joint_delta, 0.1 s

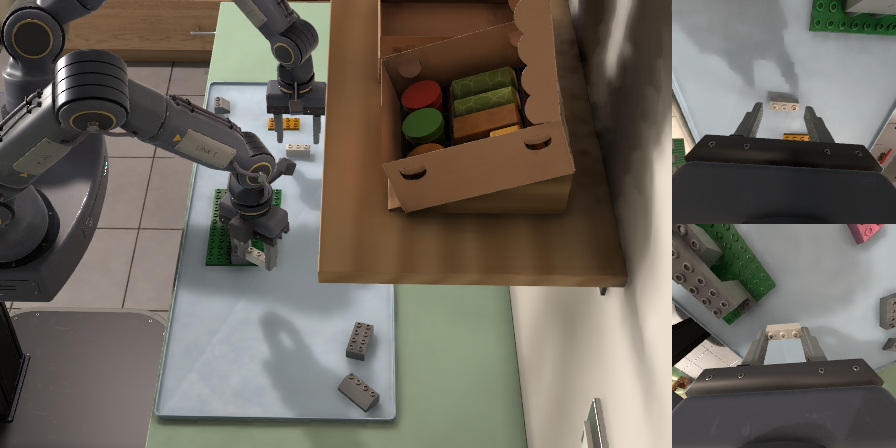R joints -6 43 2 101 -31 43 -27, 475 -150 95, 0 0 -100, 85 -53 0, 46. L joints 9 51 13 89 -41 49 -63, 526 198 57, 0 0 -100, -100 3 0, 59. Torso joints 531. Base. Camera 646 -1364 1449, -2 69 -72, 100 2 -1

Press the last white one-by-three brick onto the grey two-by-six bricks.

R417473473520542518674490 L500500500499500500500500 B500500500
